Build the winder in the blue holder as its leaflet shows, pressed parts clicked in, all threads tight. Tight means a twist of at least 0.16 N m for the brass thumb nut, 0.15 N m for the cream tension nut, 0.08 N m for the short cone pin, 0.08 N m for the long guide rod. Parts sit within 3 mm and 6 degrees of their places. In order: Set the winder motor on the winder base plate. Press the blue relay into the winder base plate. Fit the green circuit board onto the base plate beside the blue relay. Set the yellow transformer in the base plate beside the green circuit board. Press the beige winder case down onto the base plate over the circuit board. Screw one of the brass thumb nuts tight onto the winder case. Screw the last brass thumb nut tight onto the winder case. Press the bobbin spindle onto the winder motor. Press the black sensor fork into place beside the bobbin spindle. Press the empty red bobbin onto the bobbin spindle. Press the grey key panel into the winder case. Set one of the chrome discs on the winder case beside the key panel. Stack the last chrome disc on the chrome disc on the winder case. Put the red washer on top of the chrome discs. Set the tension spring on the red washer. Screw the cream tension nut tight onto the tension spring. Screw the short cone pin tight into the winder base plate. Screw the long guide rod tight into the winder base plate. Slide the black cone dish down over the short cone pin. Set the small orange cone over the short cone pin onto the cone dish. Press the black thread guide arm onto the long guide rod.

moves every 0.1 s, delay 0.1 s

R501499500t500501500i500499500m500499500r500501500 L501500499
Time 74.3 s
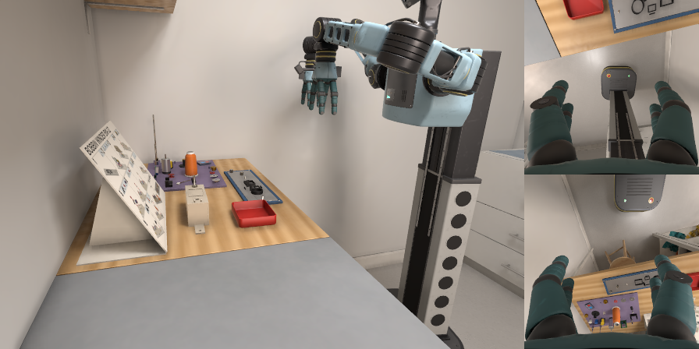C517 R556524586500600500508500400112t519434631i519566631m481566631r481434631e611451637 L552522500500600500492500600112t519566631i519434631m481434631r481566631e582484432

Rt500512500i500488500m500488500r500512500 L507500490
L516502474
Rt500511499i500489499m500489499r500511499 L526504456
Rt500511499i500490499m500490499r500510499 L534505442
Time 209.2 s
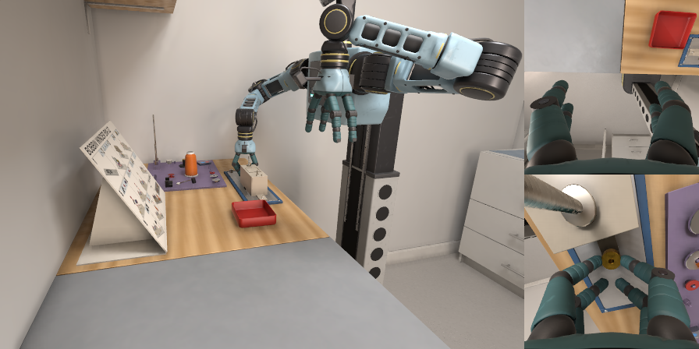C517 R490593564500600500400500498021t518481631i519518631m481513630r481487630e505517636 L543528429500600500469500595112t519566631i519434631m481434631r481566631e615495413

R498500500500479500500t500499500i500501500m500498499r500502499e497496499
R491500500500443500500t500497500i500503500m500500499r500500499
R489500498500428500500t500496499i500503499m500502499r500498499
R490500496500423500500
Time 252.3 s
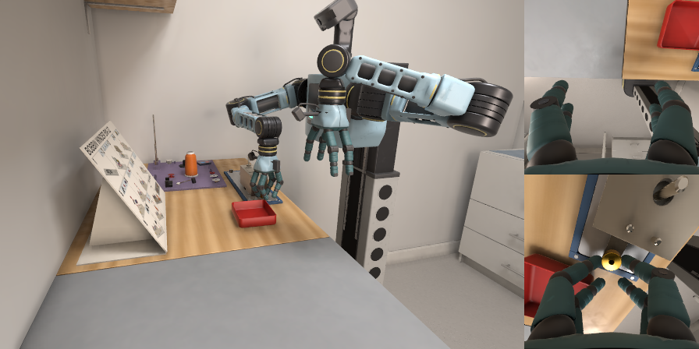C517 R511592499499600500580501560022t519481631i519519632m481517631r481483631e484533572 L543547429500600500469500595112t519566631i519434631m481434631r481566631e615514413

R489500498500577500500t500513494i500478490m500479490r500521490
R490499500500570500500t500507497i500487495m500494497r500506497
R496499501499529500500t500502500i500496499m500502501r500498501
R504499501500481500500t500499500i500502500m500506502r500494502
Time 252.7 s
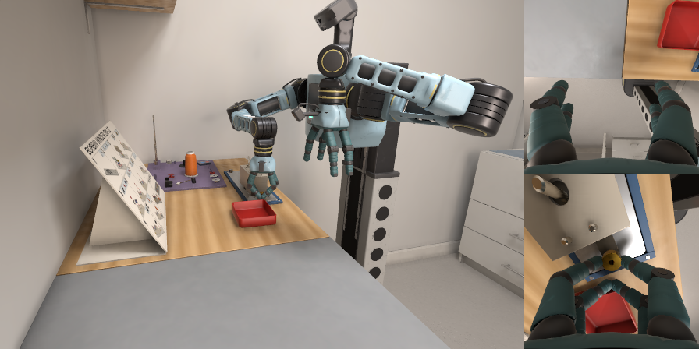C517 R507593498500600500598500482019t519482630i519518631m481506627r481494627e486537572 L543547429500600500469500595112t519566631i519434631m481434631r481566631e615514413

R509499502500444500500t500497500i500504500m500508502r500492502
R512499503500427500500t500496500i500504500m500508501r500492501
R511500506500423500500m500505501r500495501
R510500508500430500500t500503501i500497500m500505502r500495502
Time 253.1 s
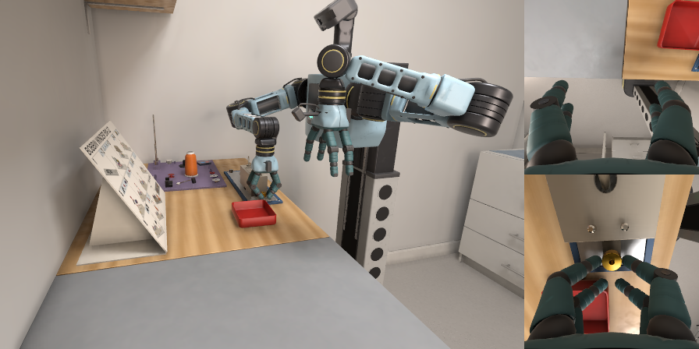C517 R510592499500600500593500537027t519479630i519522631m481514629r481486629e485535571 L543547429500600500469500595112t519566631i519434631m481434631r481566631e615514413

R504500505500471500500t500508498i500485495m500490497r500510497
R498499499500519500500t500503501i500496500m500503502r500498502
R493499496500557500500t500507498i500488496m500490497r500510497
R490499496500573500500t500516493i500476489m500481490r500519490
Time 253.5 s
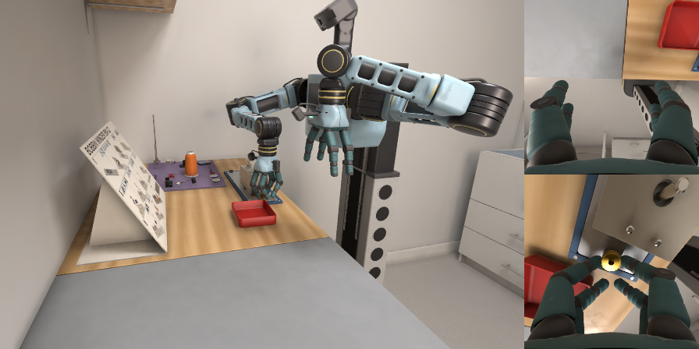C517 R511592499500600500580500560021t519481631i519519631m481512629r481487629e484533572 L543547429500600500469500595112t519566631i519434631m481434631r481566631e615514413

R489500498499577500500t500516493i500474488m500479489r500521489
R490499500499570500500t500509496i500484494m500492496r500508496
R496499501500529500500t500502499i500495498m500500501r500500501
R504499501500481500500t500498501i500501500m500505502r500495502
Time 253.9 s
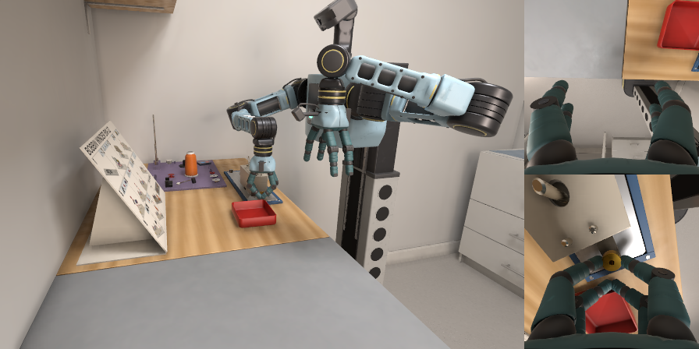C517 R507592499500600499598500482019t519483630i519518630m481506627r481494627e486537572 L543547429500600500469500595112t519566631i519434631m481434631r481566631e615514413

R509499501500443501500t500496500i500504500m500507501r500494501
R512499503500427501500t500496500i500504500m500507501r500493501
R511500506500423501500t500497500
R510500508500431500500t500503501i500497501m500506503r500493503
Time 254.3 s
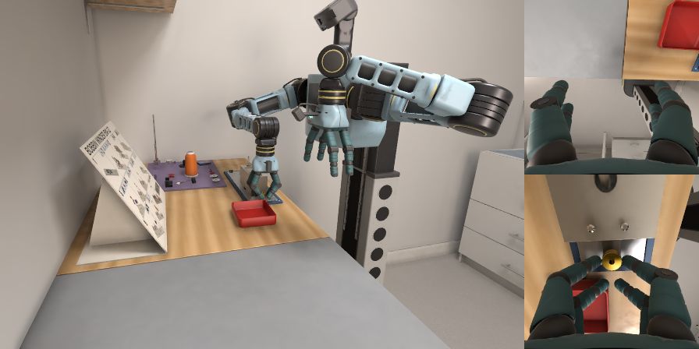C517 R510592499499600499593501537027t519478630i519522631m481512628r481488628e485535572 L543547429500600500469500595112t519566631i519434631m481434631r481566631e615514413

R504500504500471500500t500506498i500490497m500495499r500505499
R498499499500519500500t500503500i500496500m500504502r500497502
R493499496500556500500t500505498i500491497m500493498r500507498
R491499496500569500500t500510497i500485494m500487495r500512495
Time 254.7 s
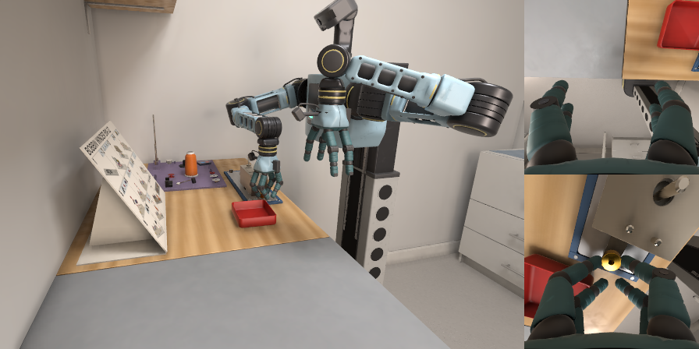C517 R511592499499600500580501560022t519481630i519519631m481514630r481486630e484533572 L543547429500600500469500595112t519566631i519434631m481434631r481566631e615514413

R493500497500553500500t500511496i500481493m500484493r500516493
Rt500510497i500483494m500489496r500510496
R499499500t500508498i500487496m500496499r500504499
Rt500505499i500490497m500499500r500501500
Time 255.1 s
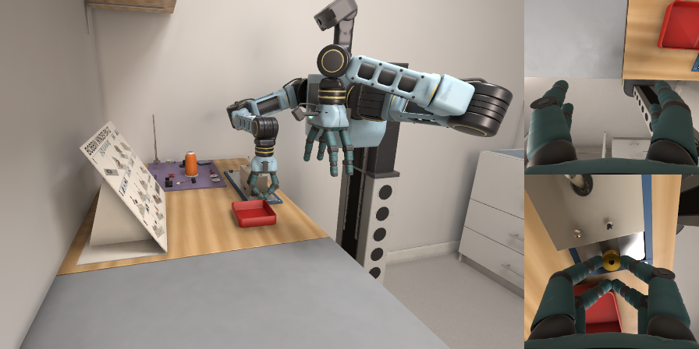C517 R508593498500600500600500508019t519482630i519517630m481506627r481494627e485536571 L543547429500600500469500595112t519566631i519434631m481434631r481566631e615514413

Rt500504499i500493498m500502501r500498501
R501500501499500500500t500502499i500495498m500504501r500497501
Rt500502500i500496499m500504502r500496502
Rt500501500i500497499m500504501r500496501
Ri500498499m500504501r500496501
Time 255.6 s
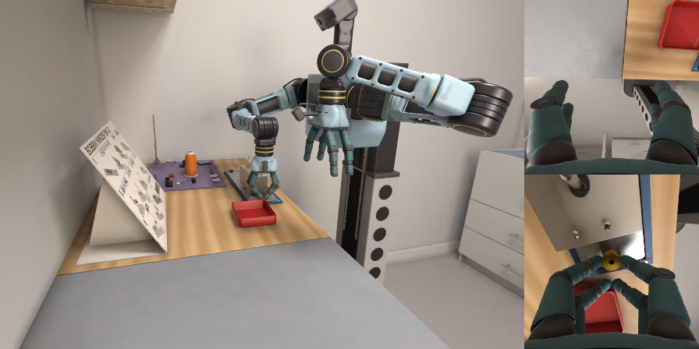C517 R508592498499600500600501507020t519482630i519518631m481508629r481491628e485536572 L543547429500600500469500595112t519566631i519434631m481434631r481566631e615514413

R498500501500513500500t500501500i500499500r500496501
R494500501500536499500m500503501
R495500501501532499500i500499500m500501500r500499500
R500500501501499500500t500501500i500499500m500499500r500502500
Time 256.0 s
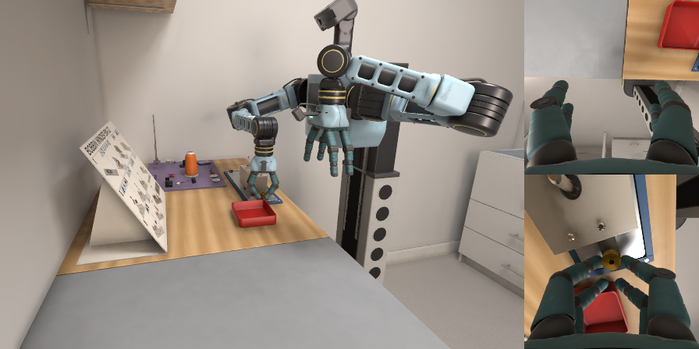C517 R508592498500600500600500495022t518481631i519519631m481513630r481487630e485537572 L543547429500600500469500595112t519566631i519434631m481434631r481566631e615514413

R507500502500459500500t500498500i500501500m500501500r500500499
R511500503500433500500t500496500i500503500m500503500r500497500
R512499505500424500500m500503500
R511499507500422500500t500499500
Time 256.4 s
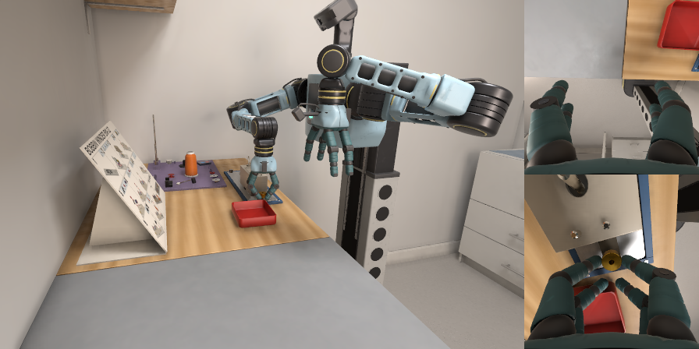C517 R508593498500600500600500505024t518480631i519520631m481513630r481487630e485536571 L543547429500600500469500595112t519566631i519434631m481434631r481566631e615514413

R507499506500449500500t500503499i500495499m500499500r500501500
R501499501499496500500t500511497i500484495m500488496r500513496
R495500497500540500500t500503499i500494498m500497499r500503499
R491500496500566500500t500509497i500484494m500487495r500513495
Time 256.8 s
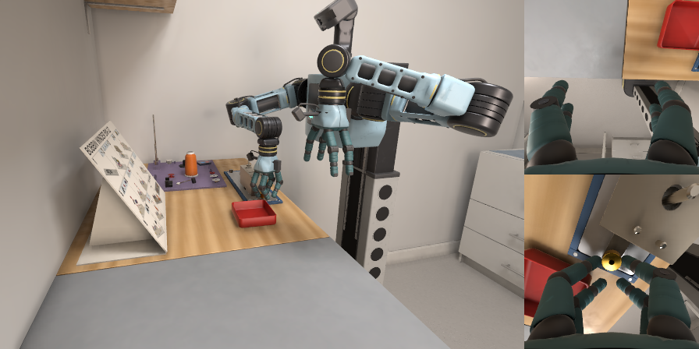C517 R511592500500600500571500571021t518481630i519518631m481513629r481487629e484533571 L543547429500600500469500595112t519566631i519434631m481434631r481566631e615514413

R489500497500575500500t500512495i500479490m500485492r500514493
R488499499500578500500t500511496i500481492m500488494r500511495
R492499500500552500500t500505499i500491497m500496499r500503499
R500499501500505500500t500499500i500501500m500503501r500498501
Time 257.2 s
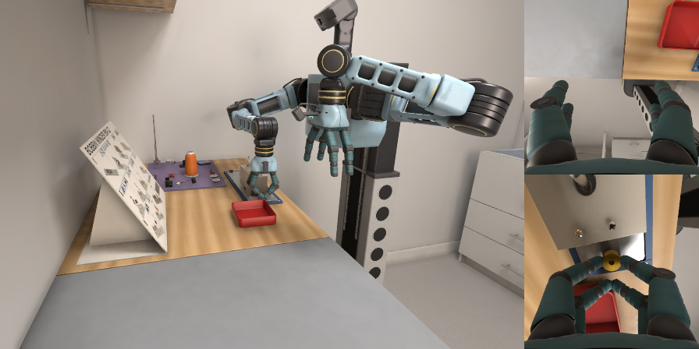C517 R508593498500600500600500500018t518483629i519517630m481506627r481494627e486537572 L543547429500600500469500595112t519566631i519434631m481434631r481566631e615514413

R507499501499460500500t500497500i500503500m500505501r500496501
R511499502499433500500t500496500i500503500m500505500r500495500
R512500505500424500500r500496500
R511500508500422500500t500499500m500502500
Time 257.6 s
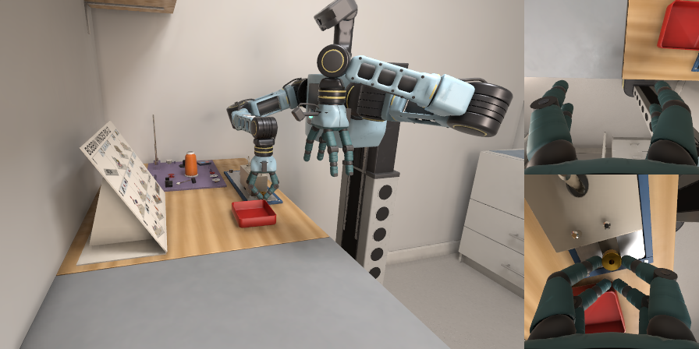C517 R509592498500600500599500516025t518480630i519521630m481510628r481491628e485536572 L543547429500600500469500595112t519566631i519434631m481434631r481566631e615514413

R507500507500449500500t500502501i500501500m500507503r500493503
R501499501500496500500
R496499497500540500500t500502501i500501501
R492499495500566500500t500501500i500495499m500498500r500502500
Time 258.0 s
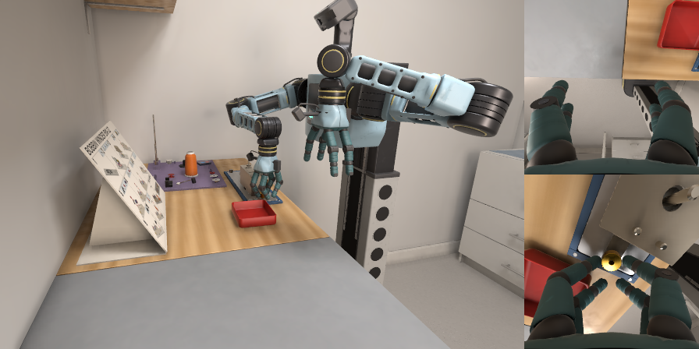C517 R511593500500600500571500570026t518480631i519522630m481515630r481485630e484533572 L543547429500600500469500595112t519566631i519434631m481434631r481566631e615514413

R490500497500575500500t500508497i500484495m500486495r500514495
R488500500500578500500t500502500i500497500m500498500r500502500
R492500501500552500500t500501500m500503501r500497501
R499500501500505501500t500499500i500502500m500509502r500491502
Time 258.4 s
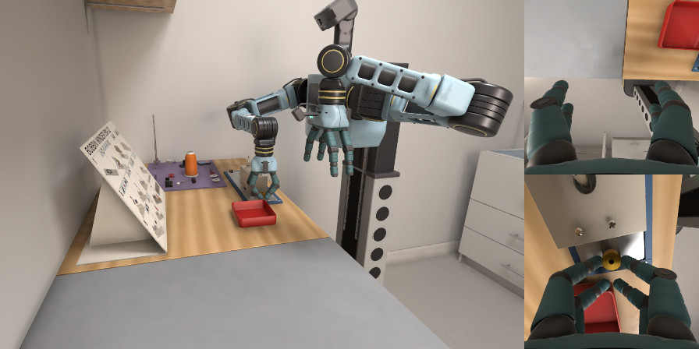C517 R508592498501600500600499500022t518481630i519519630m481509628r481491628e485537572 L543547429500600500469500595112t519566631i519434631m481434631r481566631e615514413

R507500501500460501500t500498500i500502500m500510502r500490502
R511500503500433500500t500497500i500502500m500508501r500492501
R512499505500424500500
R511499507499422500500
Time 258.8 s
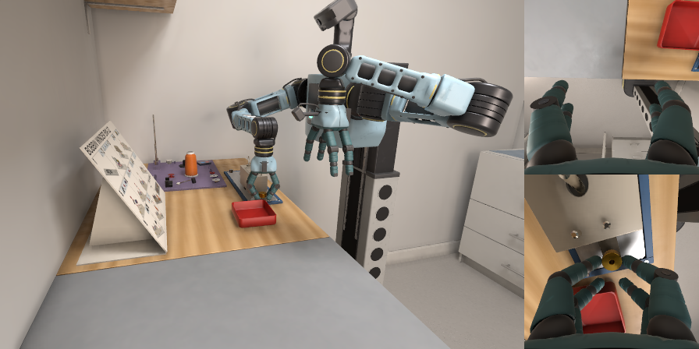C517 R508593498500600500600500505026t518479631i519521631m481519631r481481631e485536571 L543547429500600500469500595112t519566631i519434631m481434631r481566631e615514413

R507499506499449500500t500503499i500495499m500495499r500505499
R501499502500496500500t500514495i500479492m500478492r500522492
R495499498500540500500t500505499i500493498m500493498r500507498
R491500495500566500500t500513495i500478490m500481491r500519491
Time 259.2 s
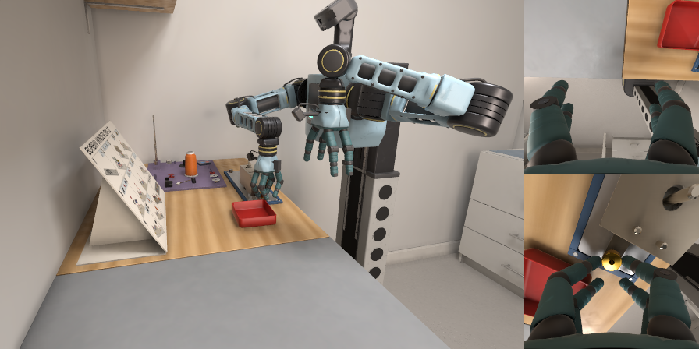C517 R511593500500600500571500571021t518481630i519519630m481516629r481484629e484533572 L543547429500600500469500595112t519566631i519434631m481434631r481566631e615514413

R490499497500576500500t500522490i500466481m500476485r500524485
R488499499500578500500t500520491i500468483m500480488r500520488
R493499501500552500500t500509497i500483494m500492496r500508496
R500499501500505500500t500499500i500501500m500503501r500497501
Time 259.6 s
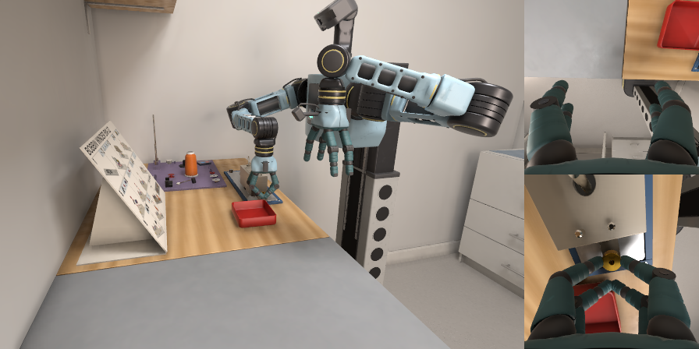C517 R508593498500600500600500500018t518483629i519517630m481505625r481495625e485537572 L543547429500600500469500595112t519566631i519434631m481434631r481566631e615514413

R507499501500460500500t500497500i500503500m500505501r500495501
R511499502500433500500t500497500
R512500505500424500500
R511500507500422500500
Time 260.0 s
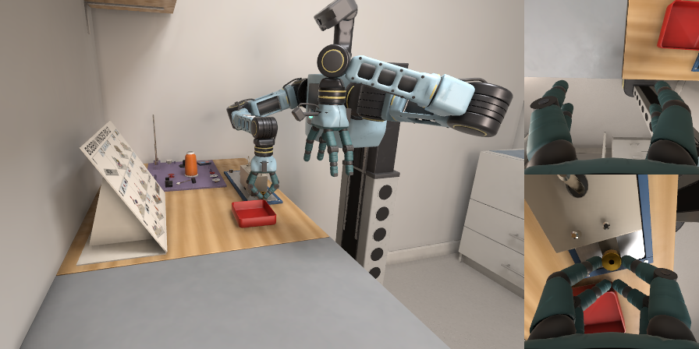C517 R509593498500600500599500516024t518480629i519520630m481509626r481491626e485536571 L543547429500600500469500595112t519566631i519434631m481434631r481566631e615514413

R507500506500448500500t501501502i500502501m500508505r500492505
R501499501499495500500
R495499498500540500500t500502501
R491499496500567500500t500505498i500490497m500494498r500506498
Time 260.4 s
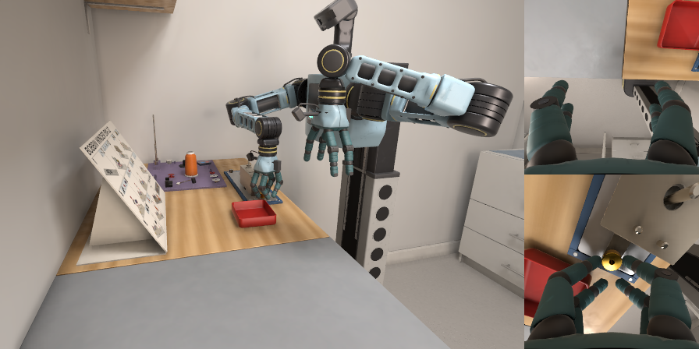C517 R511593500500600500571500571026t519480631i519522631m481515630r481485630e484533571 L543547429500600500469500595112t519566631i519434631m481434631r481566631e615514413

R492500497500563500500t500516493i500474489m500477489r500523489
R495500499500541500500t500521490i500467484m500469483r500531483
Rt500516493i500474488m500481490r500519490
Rt500512496i500479492m500490496r500510496
